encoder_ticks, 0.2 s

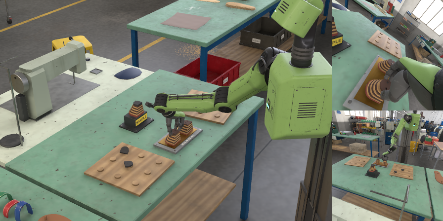R joints 22 37 52 -94 111, 390 -581 79, 1 0 -100, -66 -75 0, 31, tips 15 22 124, 23 67 125, 6 70 125, -10 43 56. Torso joints 892. Base. Camera 537 1344 1283, -5 -87 -49, -100 6 -1
2294,2469,2643,982,3315,31,15,22,124,23,67,125,6,70,125,-10,43,56,892,0,0,2048

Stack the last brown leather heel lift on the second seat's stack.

2292,2469,2641,990,3319,16,17,53,114,22,51,120,6,54,120,-10,43,56,892,0,0,2048
